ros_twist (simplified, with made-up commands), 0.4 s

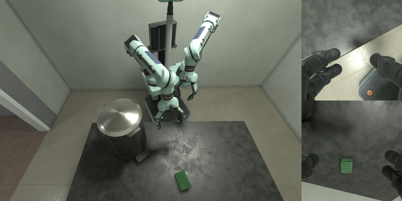R 671 -306 271, 30 0 -95, 1 100 0, 114, tips 0 -69 177, 15 67 178, -15 67 178. L 524 -123 279, 29 -16 -94, -71 -70 -10, 50, tips 0 43 177, 15 -29 178, -15 -29 178. Camera 1037 -519 968, -62 18 -76, 34 94 -5

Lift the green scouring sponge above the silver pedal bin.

right_twist: {linear: {x: 0.197, y: -0.024, z: -0.114}, angular: {x: 0.00, y: -0.18, z: -0.01}}
right_gripper: {position: 0.114}
right_thumb: {thumb_x: 0.000, thumb_y: 0.000, thumb_z: 0.000}
right_index: {index_x: 0.000, index_y: 0.000, index_z: 0.000}
right_middle: {middle_x: 0.000, middle_y: 0.000, middle_z: 0.000}
left_twist: {linear: {x: 0.094, y: -0.042, z: -0.104}, angular: {x: -0.03, y: -0.21, z: -0.48}}
left_gripper: {position: 0.018}
left_thumb: {thumb_x: 0.000, thumb_y: -0.035, thumb_z: -0.002}
left_index: {index_x: 0.000, index_y: 0.025, index_z: -0.001}
left_middle: {middle_x: 0.000, middle_y: 0.025, middle_z: -0.001}
